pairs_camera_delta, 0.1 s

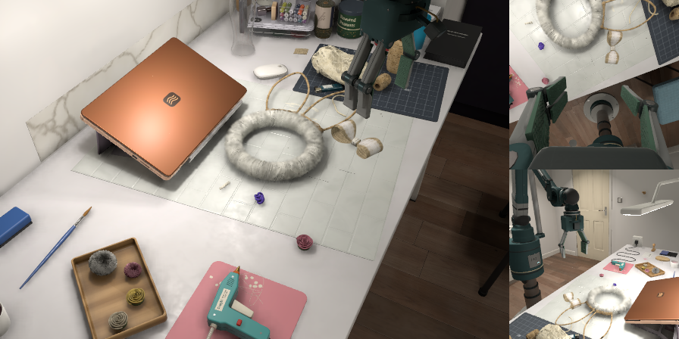R 248 -153 1021, 1 72 70, 78 -44 44, 120. Camera 1589, 0 -73 -69

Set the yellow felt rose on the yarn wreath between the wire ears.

position x=-48 y=+33 z=-16 rotation rx=-1.0 ry=+4.0 rz=+5.2 grip=-7
